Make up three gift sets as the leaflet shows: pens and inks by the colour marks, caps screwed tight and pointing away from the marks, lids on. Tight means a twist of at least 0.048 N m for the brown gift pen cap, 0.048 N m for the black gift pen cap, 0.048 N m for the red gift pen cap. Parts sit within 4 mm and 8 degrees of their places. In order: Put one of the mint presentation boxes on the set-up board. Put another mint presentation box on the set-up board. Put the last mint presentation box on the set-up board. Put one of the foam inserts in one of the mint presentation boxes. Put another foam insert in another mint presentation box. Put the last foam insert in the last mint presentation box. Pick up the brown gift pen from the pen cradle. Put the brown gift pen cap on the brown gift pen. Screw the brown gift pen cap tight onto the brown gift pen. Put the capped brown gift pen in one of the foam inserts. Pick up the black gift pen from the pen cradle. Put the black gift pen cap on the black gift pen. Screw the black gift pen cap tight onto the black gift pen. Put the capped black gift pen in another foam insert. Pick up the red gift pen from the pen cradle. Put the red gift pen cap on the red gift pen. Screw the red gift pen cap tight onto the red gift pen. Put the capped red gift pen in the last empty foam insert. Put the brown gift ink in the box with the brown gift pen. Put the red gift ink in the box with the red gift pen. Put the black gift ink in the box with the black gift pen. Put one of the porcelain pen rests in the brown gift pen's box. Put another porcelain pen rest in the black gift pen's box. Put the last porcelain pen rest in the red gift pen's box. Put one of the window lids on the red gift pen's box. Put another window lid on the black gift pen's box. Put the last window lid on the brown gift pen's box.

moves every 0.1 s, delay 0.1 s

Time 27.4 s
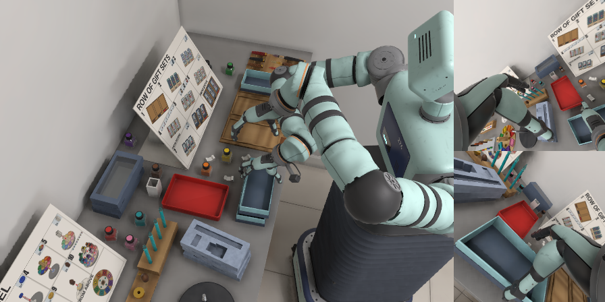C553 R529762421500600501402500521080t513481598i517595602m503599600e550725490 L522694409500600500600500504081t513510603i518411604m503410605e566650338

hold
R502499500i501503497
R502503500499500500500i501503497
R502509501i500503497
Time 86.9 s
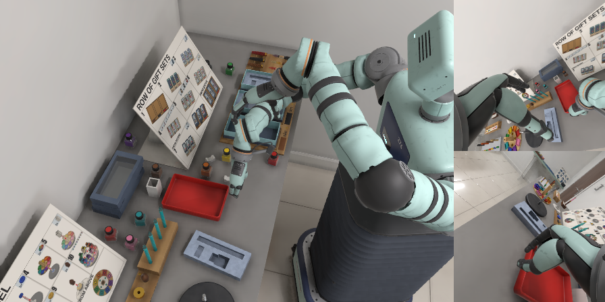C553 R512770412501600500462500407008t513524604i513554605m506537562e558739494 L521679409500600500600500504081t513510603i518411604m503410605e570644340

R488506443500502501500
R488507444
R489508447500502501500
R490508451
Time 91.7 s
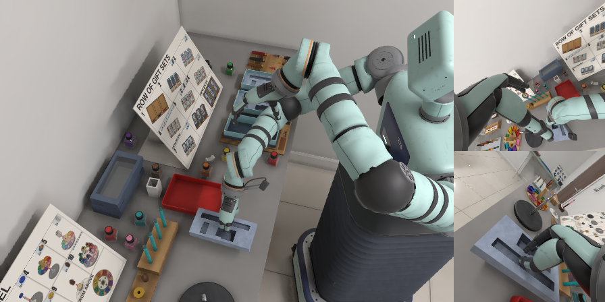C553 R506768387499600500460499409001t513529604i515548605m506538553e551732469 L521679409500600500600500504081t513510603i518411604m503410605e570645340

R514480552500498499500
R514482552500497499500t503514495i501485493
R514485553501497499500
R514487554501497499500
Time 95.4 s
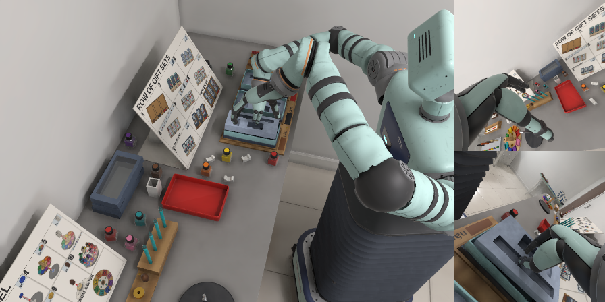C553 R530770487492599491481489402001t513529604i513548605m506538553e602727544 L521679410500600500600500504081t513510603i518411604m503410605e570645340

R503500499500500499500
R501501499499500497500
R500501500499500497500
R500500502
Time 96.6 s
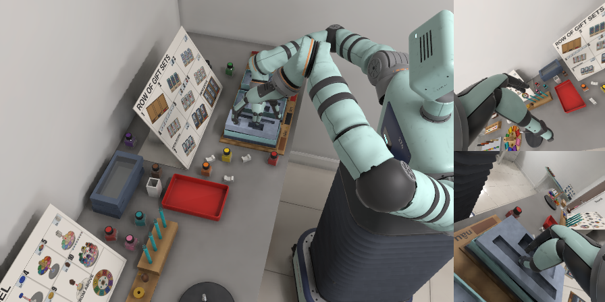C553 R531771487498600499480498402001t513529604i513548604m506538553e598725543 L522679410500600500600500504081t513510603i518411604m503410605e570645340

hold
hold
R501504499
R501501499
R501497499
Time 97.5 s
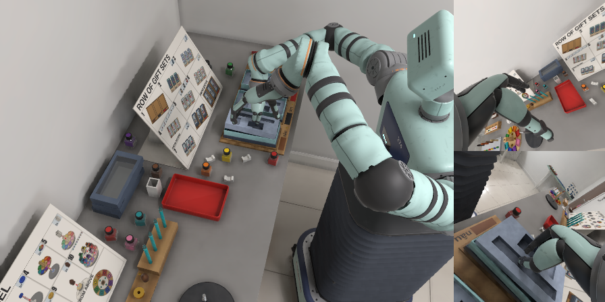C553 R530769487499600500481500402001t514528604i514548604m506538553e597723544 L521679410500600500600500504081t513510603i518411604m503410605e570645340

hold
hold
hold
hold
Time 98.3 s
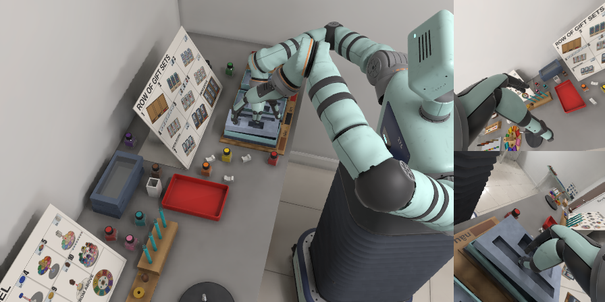C553 R530768487499600500481500402001t513529604i514548604m506538553e597723544 L521679410500600500600500504081t513510603i518411604m503410605e570645340

hold
R502498499502501499500
R502498499504502498500
R501497499505502498500
R501497499505502498500
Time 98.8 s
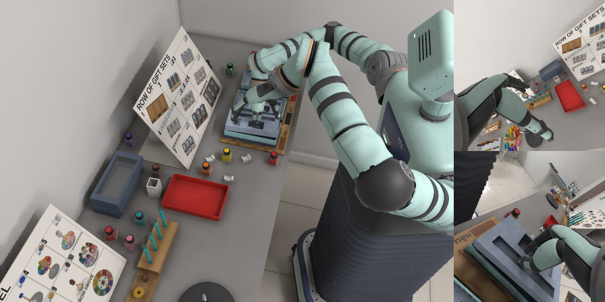C553 R531768487500600503479503402001t513529604i514548604m506538553e596722543 L521679410500600500600500504081t513510603i518411604m503410605e570645340

R502497499505503497500
R502498499505503497500
R501497499505502497500
R502497499505502497500
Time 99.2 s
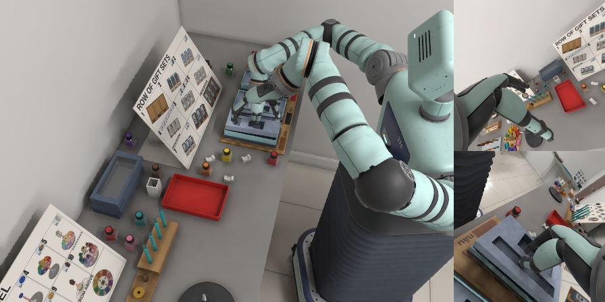C553 R531768487505599511476512404001t513529604i514548604m506538553e594720543 L521679410500600500600500504081t513510603i518411604m503410605e570645340

R502499499504502498500
R501501499
R501501499501500500500
R501502499
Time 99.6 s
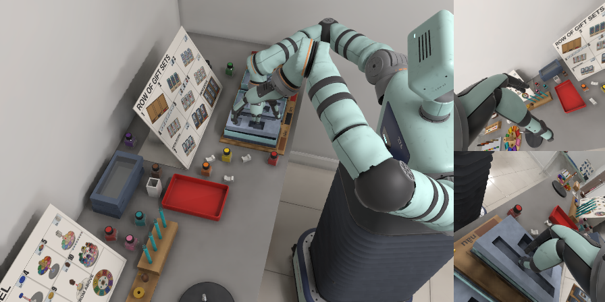C553 R531768487508598516474518405001t513529604i514548604m506538553e591719543 L521679410500600500600500504081t513510603i518411604m503410605e570645340

R500501499
R499500500
R499500500500500501500
R500501499
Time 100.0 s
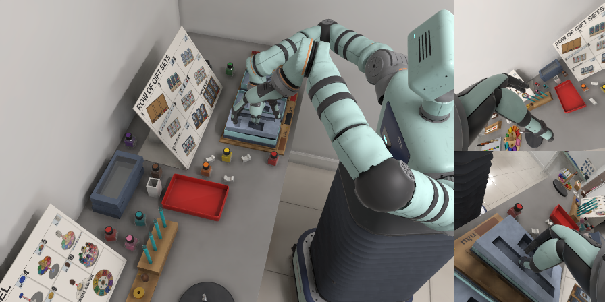C553 R531769487508598517474518405001t513529604i514548604m506538553e591719542 L521679410500600500600500504081t513510603i518411604m503410605e570645340

R501501499501500502500
R502501498501499503500
R502500497501499503500
R501499496
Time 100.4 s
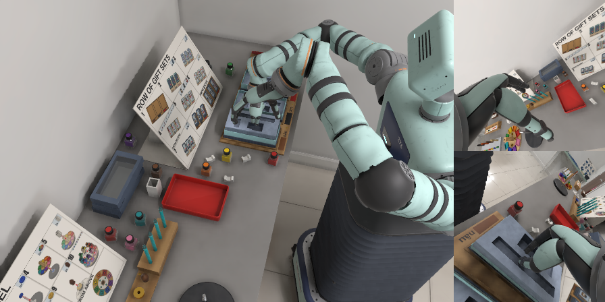C553 R530770487505598517474518405001t513529604i514548604m506538553e592720542 L521679410500600500600500504081t513510603i518411604m503410605e570645340

R500500497498500501500
R501501499496501501500
R502501501495500501500
R502501501494500502500
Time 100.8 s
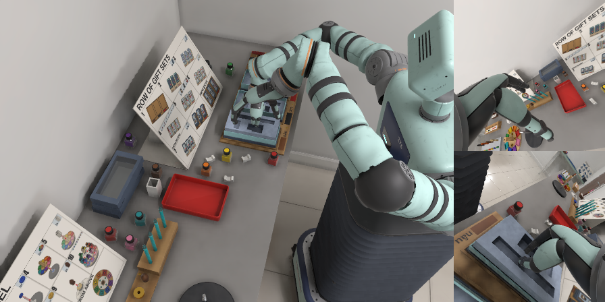C553 R530771486504599515474515405001t513529604i514548604m506538553e593721542 L521679410500600500600500504081t513510603i518411604m503410605e570645340

R502503501495500502500
R502503501497500501500
R501501500498500500500
hold
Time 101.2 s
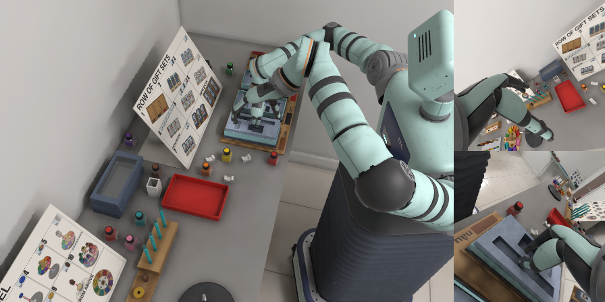C553 R531773487501600508474508404001t513529604i514548604m506538553e596723543 L521679410500600500600500504081t513510603i518411604m503410605e570645340

hold
R501503499
R501507499
R501510499
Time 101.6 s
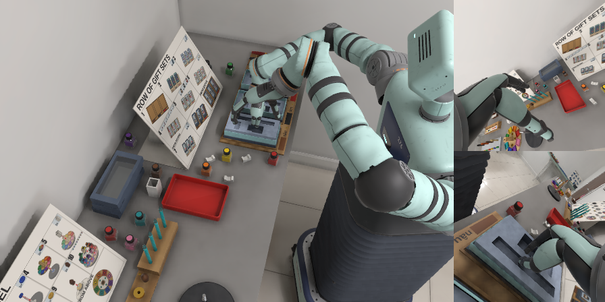C553 R531774487502600507474507404001t513529604i514548604m506538553e596724543 L521679410500600500600500504081t513510603i518411604m503410605e570645340

R501511500
R501509500
R501505499t502512496i502489496e501509497
Rt501504499i501496499
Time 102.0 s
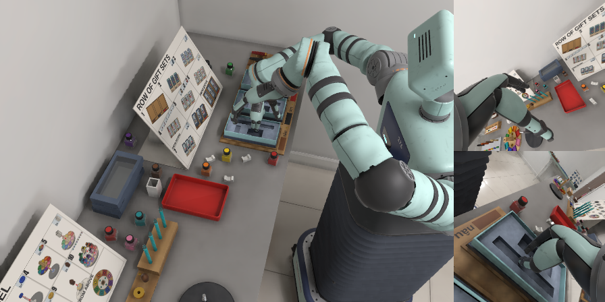C553 R530779487502600507474507404001t513529604i514548604m506538553e597727542 L521679410500600500600500504081t513510603i518411604m503410605e570645340

R501499499t500499500i500501500
Rt500499500
Rt500498500i500502500
hold
Ri500501500
hold
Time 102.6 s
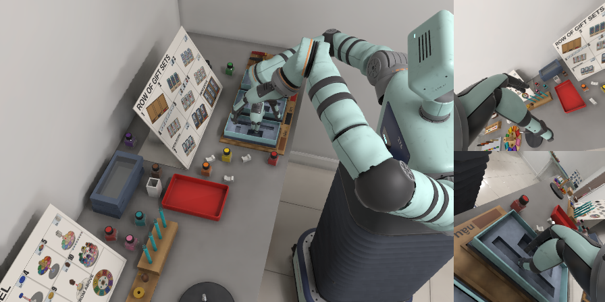C553 R530780487502600507474507404005t513526604i514551605m506538553e597728541 L521679410500600500600500504081t513510603i518411604m503410605e570645340

hold
R502496499
R502491499
R502482499t500499500
R503473499500502500500t499497500i499503500m500498503
R508465499499506501500t500496500i499506500m500499503
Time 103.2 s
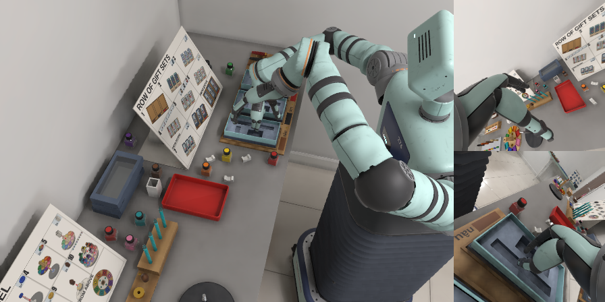C553 R531776487502600507474507404006t513526604i514551605m506538553e597726542 L521679410500600500600500504081t513510603i518411604m503410605e570645340

R513460498498511501500t500496500i499506501m500499506
R520461498498516500500
R525464497497520501500
R526472497497521501500m500500502e529460510
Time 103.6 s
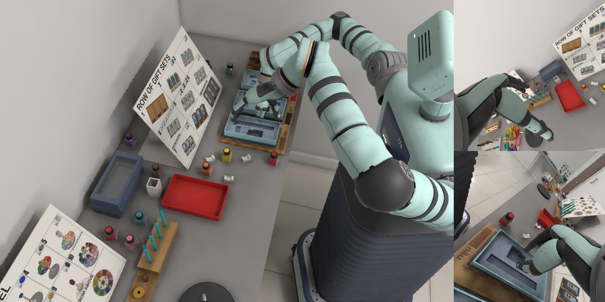C553 R537758486501600504455504411012t513521604i513557605m506536559e606707549 L521679410500600500600500504081t513510603i518411604m503410605e570645340

R525481497497519501500m500500502
R519488497498514501500
R512494497499509500500m499500502
R506497498499504500500
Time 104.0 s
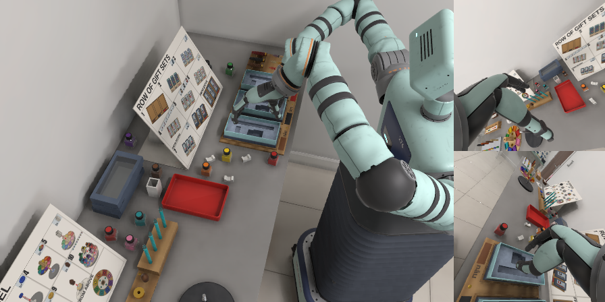C553 R546751484500600501434500425013t513521604i513557606m506536561e615695550 L522679410500600500600500504081t513510603i518411604m503410605e570644340

hold
Rm500501501
hold
hold
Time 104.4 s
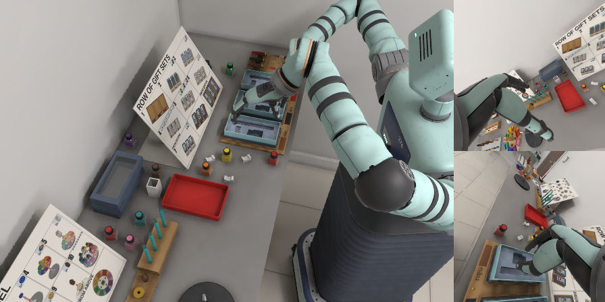C553 R547751484500600500432500427013t513521604i513557606m505536562e615695551 L521679410500600500600500504081t513510603i518411604m503410605e570644340

hold
B502501496
B508505483
B516510465
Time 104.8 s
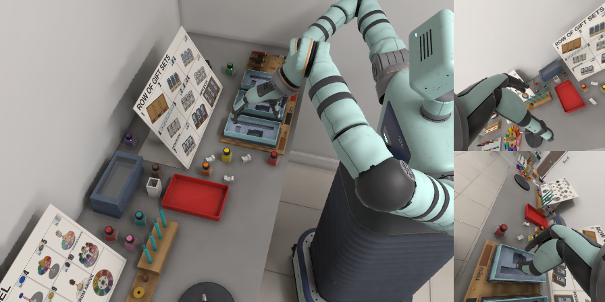C553 R547751485500600500432500427013t513521604i513557606m505537563e616695551 L521679410500600500600500504081t513510603i518411604m503410605e569644340

B522514450
B527517441
B529518438
B527516441
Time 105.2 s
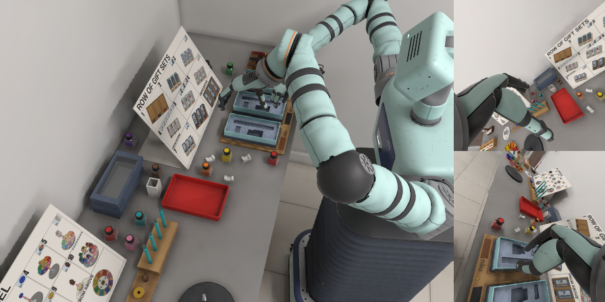C553 R549751492500600500421500439013t513521604i513557606m505537563e629695545 L511679422500600500599500487081t513510603i518411604m503410605e544645347

B523514450
B516510464
B508505482
R505498500
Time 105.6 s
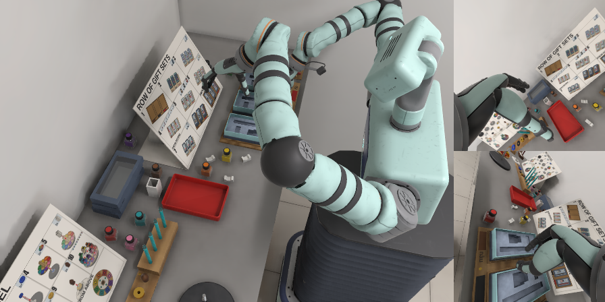C553 R550751497500600500414500450013t513521604i513557606m505537563e636695541 L504680433501600500597499475081t513510603i518411604m503410605e531644353

hold
hold
hold
hold
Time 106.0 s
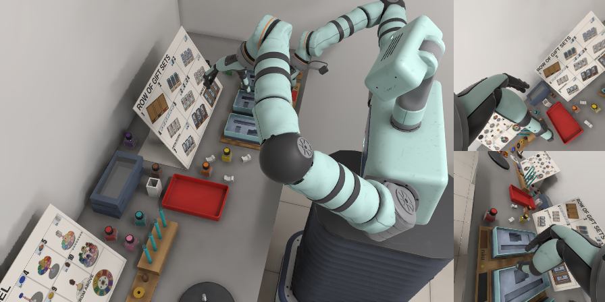C553 R552751498499600500413500450013t513521604i513557606m505537563e636695540 L505679434500600500597500474081t513510603i518411604m503410605e530644353

hold
hold
hold
R503499503501503500500
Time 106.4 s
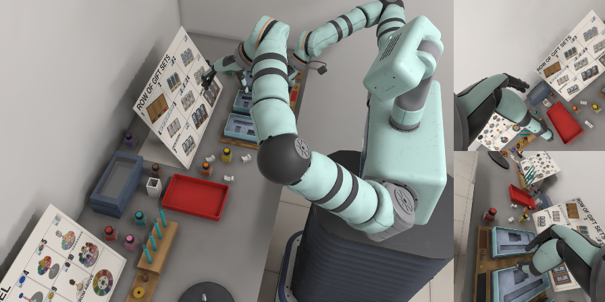C553 R551751498500600500413500450013t513521604i513557606m505537563e636695541 L504679434500600500597500474081t513510603i518411604m503410605e530644353

R503501509502508501500
R504503516503514502500
R506505521504518502500
R507506524505521501500
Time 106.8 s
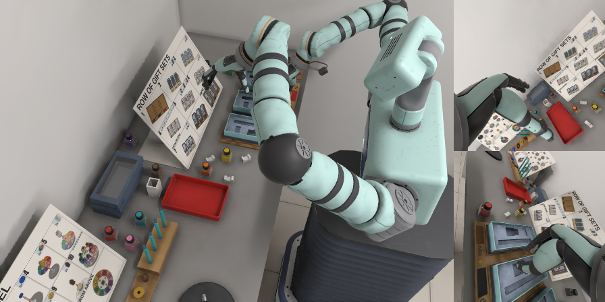C553 R552753504498600503407500464013t513521604i513557606m505537563e642698539 L504679434500600500597500474081t513510603i518411604m503410605e530644353

R507506526506523501500
R506506526506523501500
R505507525506523501500
R505507525506523500500
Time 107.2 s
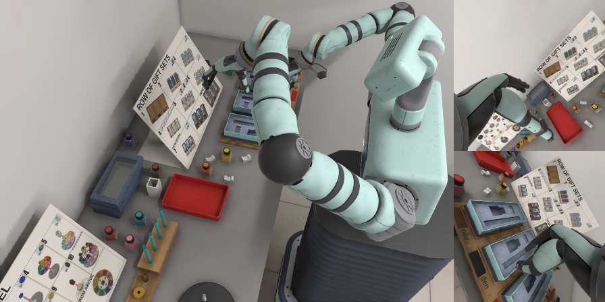C553 R555756516500599511400500497013t513521604i513557606m505537563e647702538 L504679434500600500597500474081t513510603i518411604m503410605e530645353

R505507525507523499500
R505507525507523499500
R505507526506523498500
R505507526506523498500e487501504 Le499501502
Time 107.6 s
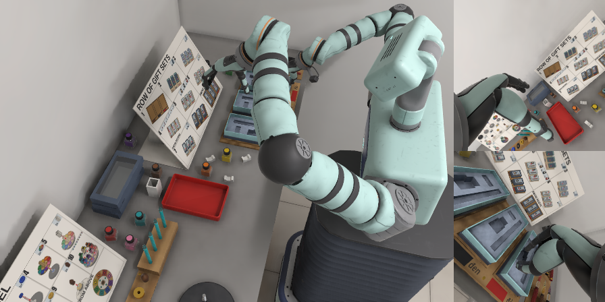C553 R557760527506598519405500532013t513521604i513557606m505537563e644702539 L504679434500600500597500474081t513510603i518411604m503410605e530645353

R505507525506523498500
R505506526505523497500
R505506526505523496500
R504507526505522496500
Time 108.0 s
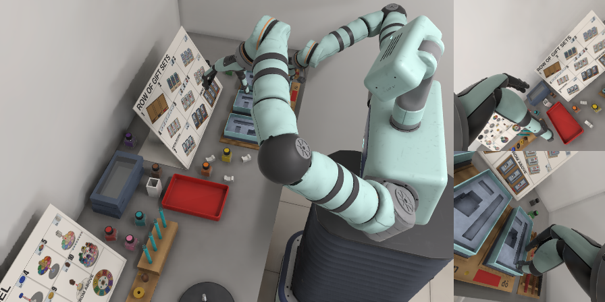C553 R559764538516596522419500559013t513521604i513557606m505537563e640703540 L504679434500600500597500474081t513510603i518411604m503410605e529645353

R504507526504522496500
R505507526504523495500
R505507526504523495500
R504507526503523495500
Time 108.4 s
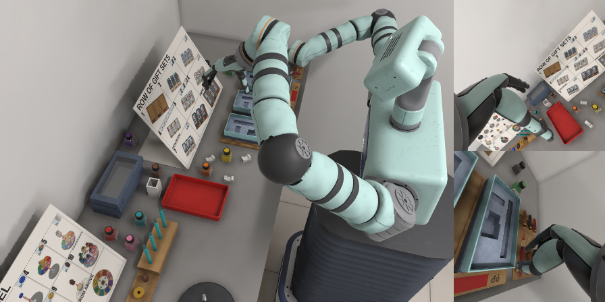C553 R561767550530594519444501583013t513521604i513557606m505537563e633710541 L504679434500600500597500474081t513510603i518411604m503410605e530645353

R504507526503523495500
R504507526503522495500
R504507526502522494500
R505507527501522494500
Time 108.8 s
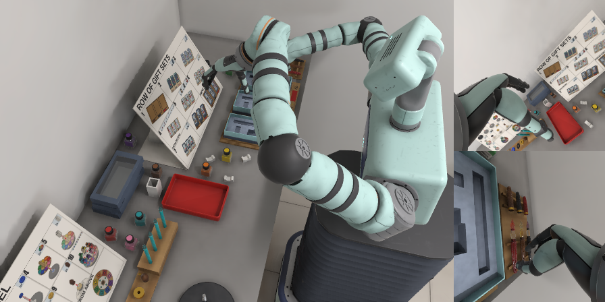C553 R564771562542590510476500597013t513521604i513557606m505537563e625717541 L504679434500600500597500474081t513510603i518411604m503410605e530645353

R505507527501522495500
R504507526500522495500
R504506524500520495500
R504504517501515497500
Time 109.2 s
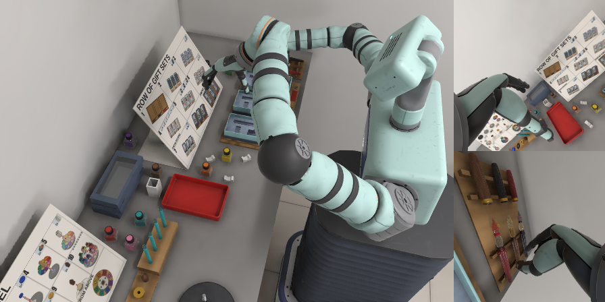C553 R566775574551586494510501599013t513521604i513557606m505537563e614722539 L504679434500600500597500474081t513510603i518411604m503410605e530645353

R503502510501509498500
R502500504500504499500
R501498500
hold
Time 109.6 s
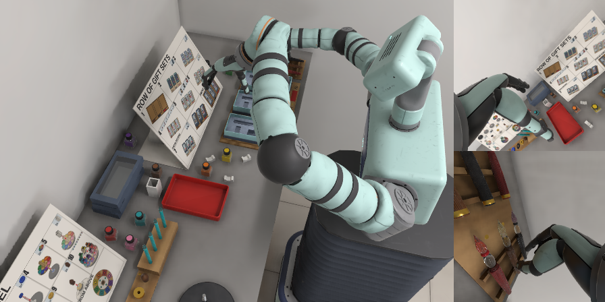C553 R567777579552584485526500596013t513521604i513557606m505537563e607724538 L504679434500600500597500474081t513510603i518411604m503410605e530645353

hold
R499501498
R498506498
R499510498500499500500
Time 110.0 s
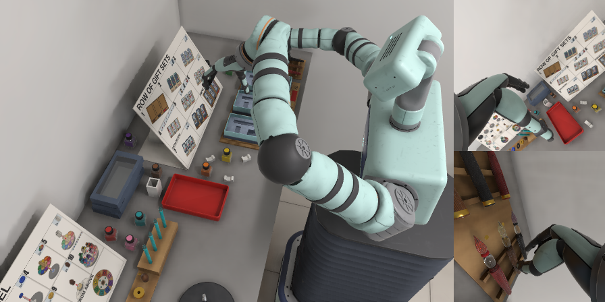C553 R566778579552584486526500597013t513521604i513557606m505537563e606725537 L504679434500600500597500474081t513510603i518411604m503410605e530645353

R499511498
R500509498
R501505498
R501501498
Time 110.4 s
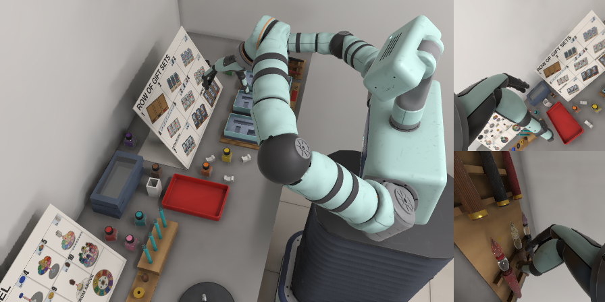C553 R566783579553584486525500597013t513521604i513557606m505537563e605728536 L504679434500600500597500474081t513510603i518411604m503410605e530645353

R501499499
R501498499t500503500i500496500
Rt500505500i500494500
Ri501494500
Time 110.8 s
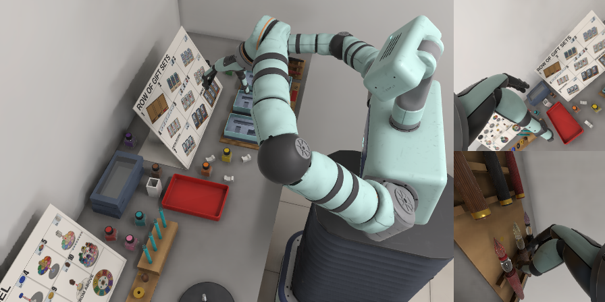C553 R566784579552584486525500597011t513522604i513556606m505537563e605728536 L504679434500600500597500474081t513510603i518411604m503410605e530645353

Rt500504500i501494500
Rt500504500i501495500
Rt500504500i500498499
Rt500504499i500494498m500500499
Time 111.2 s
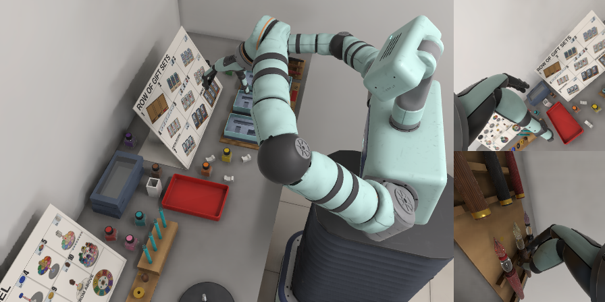C553 R566784579552584486525500597005t513526605i514551606m505537563e605728536 L504679434500600500597500474081t513510603i518411604m503410605e530645353

Rt501509497i502488496m500500497
Rt501514495i502484494
Rm500500497
Rt501515495i502485494m500500497
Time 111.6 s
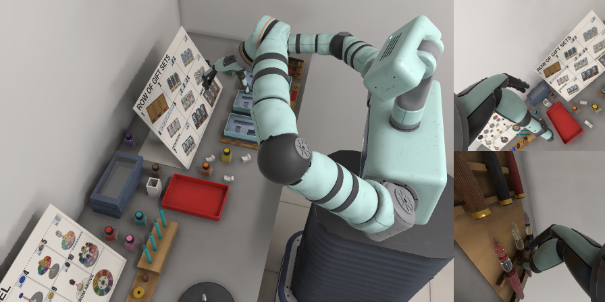C553 R566784579552584486525500597003t513527604i513549605m505537560e605728536 L504679434500600500597500474081t513510603i518411604m503410605e530645353

hold
Rm500500497
hold
Lt515493502i501494498m500497500
Rm500500498 Lt540468497i502483491m500486497
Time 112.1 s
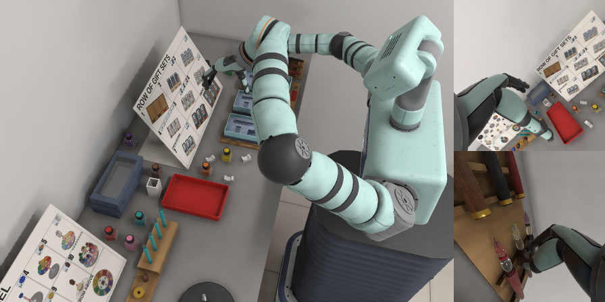C553 R566784579552584486525500597003t513527604i513549605m505537556e605728536 L504679434500600500597500474081t513510603i518411604m503410605e530645353

Lt550442483i503476485m500477493
Lt533425466i504474480m500471487
Rm500500498 Lt501430462m500478487
Lt485455473
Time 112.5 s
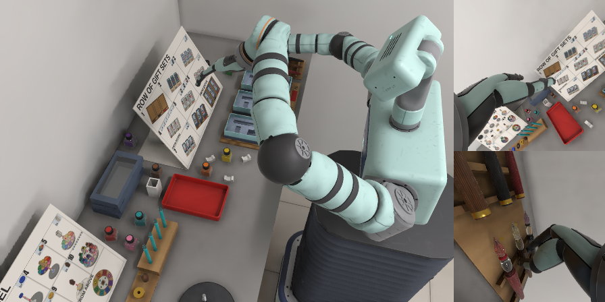C553 R566784579552584486525500597003t513527604i513549605m505537555e605728536 L504679434500600500597500474051t567448583i521385588m503383596e530645353

Lt482478488i500498498m500492492
Li500506505m500498498
Lt497499501i498525512m501514508
Lt502503502i498542508m501538512
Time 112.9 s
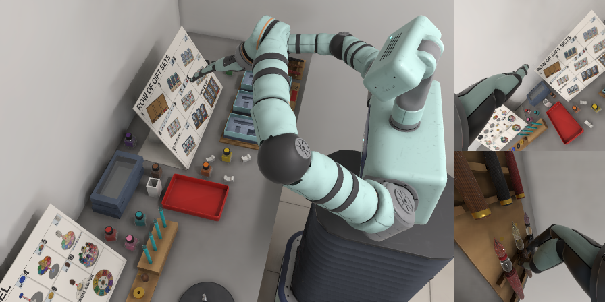C553 R566784579552584486525500597003t513527604i513549605m505537553e605728536 L504679434500600500597500474023t550415564i522385588m503374589e530645353

Lt504504503i498542498m501547504
Lt503503502m500538496
Lt503502500m500520494
Lt502501500i500503498m500508497
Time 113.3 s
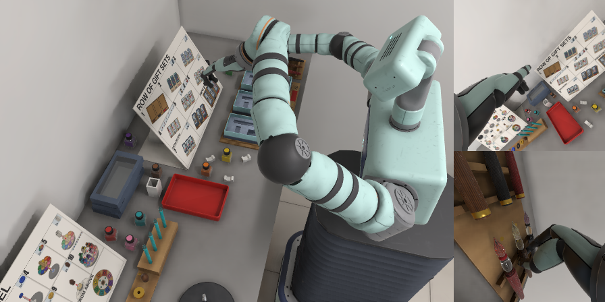C553 R566784579552584486525500597003t513527604i513549605m505537553e605728536 L504679434500600500597500474000t553418567i520431589m504424595e530645353

Lt501501500
hold
R501495499
R501490499
R501481498
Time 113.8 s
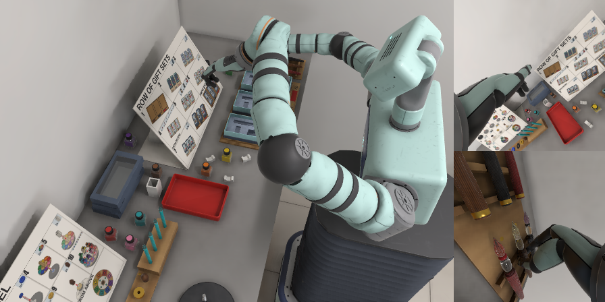C553 R566783579552584486525500597003t513527604i513549605m505537553e606727537 L504679434500600500597500474000t554419567i520432588m504429594e530645353

R500472498 Li500505496m500506496
R498464497501500502500 L501500499501500499500i500506496
R493461495501499504500e503476507 L500502500504499497500t499500500m500506496
R483468489501497510500 L500506502509498492500t498499500i499505498m500505497
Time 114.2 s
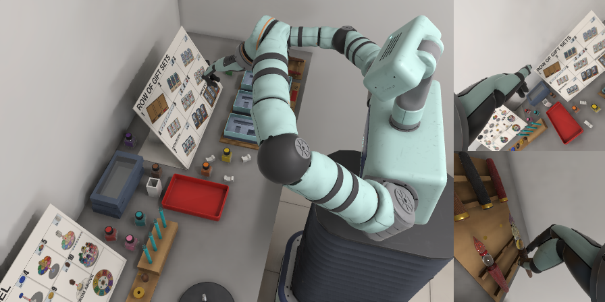C553 R565773579551585487525500597003t513527604i513549605m505537553e608722539 L504679435501600500597499474000t554419567i520436585m504433591e529645353

R471477482502495517500 L499511505513498488500t497499500i499506497m500506497
R461485478503492521500 L498514506517497484500t496498499i499506496m500507496
R455489476504489524500 L499514508519496482500t496498499i500507495m500508495
R454488475505486525500 L500513508519496483500t496498499i500506495m500507495
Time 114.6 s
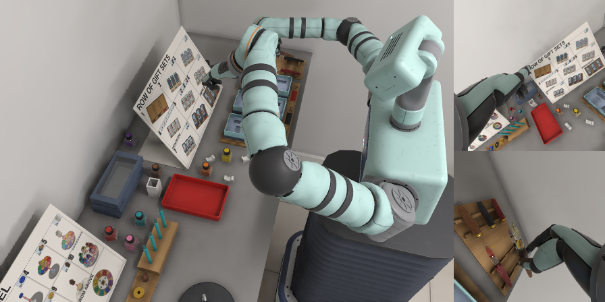C553 R550762572528596495514501599003t513527604i513549605m505537553e609717540 L504685438521595522596484477000t550418566i519444581m504442586e523653348

R455486475505484525500 L500511507518496484500t504502501i500501500m500501500
R457483475506483524500 L500508506518495484500
R457480475507481523500 L499506505517495484500
R458479473508479521500 L499505504516495485500
